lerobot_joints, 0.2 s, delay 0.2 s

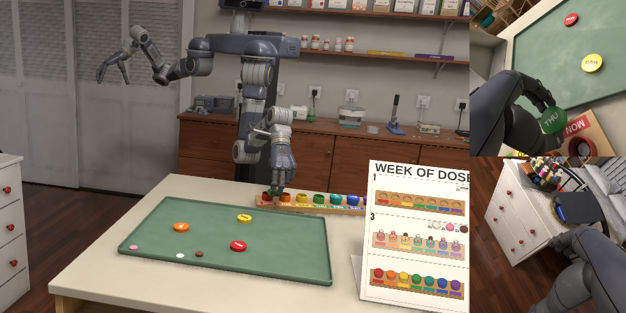R joints 80 78 -53 115 68 -100 36, 420 -370 1101, 0 0 -100, 97 -26 0, 96, tips 15 -12 123, 21 106 124, 4 106 125, -13 107 122, -28 104 102. L joints 36 5 38 120 7 -88 -14, 227 527 872, 0 0 -100, -52 -85 0, 35, tips 15 -20 125, 23 -69 126, 6 -69 125, -10 -43 56, -22 -42 51. Torso joints 576. Base. Camera 1013 1368 1290, -57 -77 -27, -81 58 7
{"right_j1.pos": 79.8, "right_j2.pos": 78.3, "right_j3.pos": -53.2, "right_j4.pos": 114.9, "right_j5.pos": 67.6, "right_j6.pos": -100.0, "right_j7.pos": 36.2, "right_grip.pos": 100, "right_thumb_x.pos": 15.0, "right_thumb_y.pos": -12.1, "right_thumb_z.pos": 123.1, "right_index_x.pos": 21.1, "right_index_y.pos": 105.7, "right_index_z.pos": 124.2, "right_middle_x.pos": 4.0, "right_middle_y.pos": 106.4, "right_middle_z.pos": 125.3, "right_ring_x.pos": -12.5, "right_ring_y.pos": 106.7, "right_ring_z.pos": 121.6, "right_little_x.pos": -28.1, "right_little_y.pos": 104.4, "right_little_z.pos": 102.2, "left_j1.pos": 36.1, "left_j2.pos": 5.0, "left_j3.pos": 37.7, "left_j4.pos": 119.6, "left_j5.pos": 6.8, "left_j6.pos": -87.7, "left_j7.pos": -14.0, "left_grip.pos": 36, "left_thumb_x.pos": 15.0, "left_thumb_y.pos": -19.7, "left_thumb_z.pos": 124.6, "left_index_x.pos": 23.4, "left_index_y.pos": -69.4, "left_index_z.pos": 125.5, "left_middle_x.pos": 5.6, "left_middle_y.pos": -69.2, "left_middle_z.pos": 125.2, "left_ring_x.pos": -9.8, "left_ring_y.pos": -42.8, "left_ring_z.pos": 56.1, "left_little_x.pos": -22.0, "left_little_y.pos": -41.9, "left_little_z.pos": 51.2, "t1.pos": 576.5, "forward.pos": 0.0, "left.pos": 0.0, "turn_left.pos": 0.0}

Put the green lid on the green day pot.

{"right_j1.pos": 79.8, "right_j2.pos": 78.3, "right_j3.pos": -53.2, "right_j4.pos": 114.9, "right_j5.pos": 67.6, "right_j6.pos": -100.0, "right_j7.pos": 36.3, "right_grip.pos": 100, "right_thumb_x.pos": 14.9, "right_thumb_y.pos": -12.0, "right_thumb_z.pos": 123.1, "right_index_x.pos": 21.1, "right_index_y.pos": 105.6, "right_index_z.pos": 124.3, "right_middle_x.pos": 3.9, "right_middle_y.pos": 106.3, "right_middle_z.pos": 125.3, "right_ring_x.pos": -12.6, "right_ring_y.pos": 106.7, "right_ring_z.pos": 121.6, "right_little_x.pos": -28.2, "right_little_y.pos": 104.3, "right_little_z.pos": 102.2, "left_j1.pos": 50.9, "left_j2.pos": 10.7, "left_j3.pos": 47.7, "left_j4.pos": 116.0, "left_j5.pos": 15.7, "left_j6.pos": -94.3, "left_j7.pos": -36.1, "left_grip.pos": 20, "left_thumb_x.pos": 16.0, "left_thumb_y.pos": -36.1, "left_thumb_z.pos": 121.6, "left_index_x.pos": 23.0, "left_index_y.pos": -60.5, "left_index_z.pos": 123.6, "left_middle_x.pos": 5.5, "left_middle_y.pos": -62.6, "left_middle_z.pos": 123.3, "left_ring_x.pos": -9.9, "left_ring_y.pos": -43.0, "left_ring_z.pos": 55.8, "left_little_x.pos": -21.4, "left_little_y.pos": -41.1, "left_little_z.pos": 52.0, "t1.pos": 576.5, "forward.pos": 0.0, "left.pos": 0.0, "turn_left.pos": 0.0}
